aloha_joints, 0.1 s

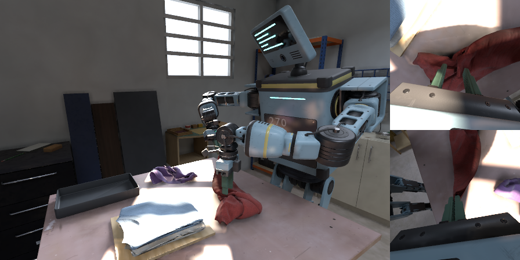R joints 97 80 -103 135 93 -46 -30, 324 -223 988, 13 56 -81, 98 -21 1, 3. L joints 85 12 -79 78 72 -94 0, 500 30 952, 0 1 -100, -90 -44 0, 39. Torso joints 499. Base. Camera 976 533 1330, -54 -81 -22, -83 56 -2
[1.490, 0.207, -1.385, 1.356, 1.265, -1.634, -0.003, 0.36, 1.690, 1.393, -1.790, 2.353, 1.623, -0.797, -0.516, 0.03, 0.499, 0.000, 0.000, 0.000]

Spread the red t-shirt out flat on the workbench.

[1.523, 0.210, -1.377, 1.349, 1.292, -1.653, -0.154, 0.39, 1.690, 1.393, -1.790, 2.353, 1.624, -0.797, -0.517, 0.05, 0.499, 0.000, 0.000, 0.000]
